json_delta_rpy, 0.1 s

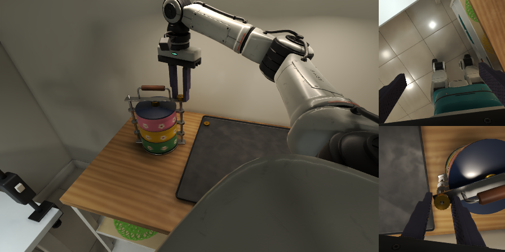R 489 -497 230, 0 0 -100, 99 14 0, 34. L 332 68 469, 0 0 -100, 0 -100 0, 128. Base. Head -53 39. Camera 122 -68 553, 47 -62 -63, -79 -61 0

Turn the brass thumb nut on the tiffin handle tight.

{"right": {"position": {"x": -0.1, "y": -0.6, "z": 0.1}, "rotation": {"roll": 0.0, "pitch": 0.1, "yaw": 12.2}}}
